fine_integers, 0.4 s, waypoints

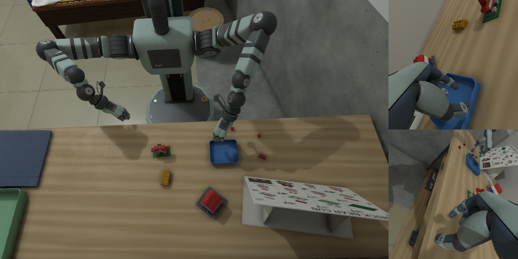R 377 -202 63, 2 4 -100, 36 93 5, 21, tips 12 15 105, 13 62 105, 5 37 62, -8 34 55. L 493 230 66, 0 -2 -100, -85 52 -1, 15, tips 12 -20 104, 13 -59 105, 5 -37 62, -8 -34 56. Base. Camera 911 158 1037, -42 -3 -91, 2 100 -4
37681,-20193,6258,5711,30805,719,2150,1230,1536,10469,1301,6229,10499,542,3663,6193,-835,3364,5525,49294,23017,6560,15300,-27281,315,1542,1231,-1977,10424,1311,-5890,10534,521,-3670,6238,-829,-3404,5577,0,0,0

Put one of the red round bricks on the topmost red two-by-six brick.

37681,-20189,6237,5712,30805,719,2138,1221,1568,10464,1297,6220,10500,542,3665,6205,-834,3364,5535,47480,36787,5648,21335,-23476,380,1548,1215,-1985,10424,1298,-5835,10533,518,-3679,6258,-828,-3404,5587,16,-12,0
